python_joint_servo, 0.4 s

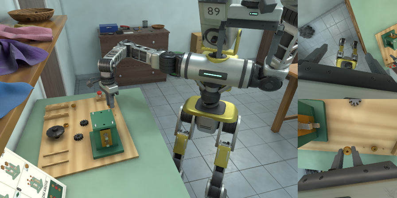R joints 87 111 -83 126 -87 92 -136, 245 -453 930, 0 0 -100, -49 -87 0, 24. L joints 160 4 -140 56 -17 110 -148, 392 94 1305, 0 0 -100, 0 -100 0, 110. Torso joints 366. Base. Camera 969 80 1486, -78 -35 -51, -40 91 0
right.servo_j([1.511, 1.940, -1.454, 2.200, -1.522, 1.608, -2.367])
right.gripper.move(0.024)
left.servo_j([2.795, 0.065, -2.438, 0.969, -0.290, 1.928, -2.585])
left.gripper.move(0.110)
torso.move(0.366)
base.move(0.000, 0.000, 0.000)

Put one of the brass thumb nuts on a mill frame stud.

right.servo_j([1.553, 1.590, -1.251, 1.926, -1.465, 1.854, -2.493])
right.gripper.move(0.000)
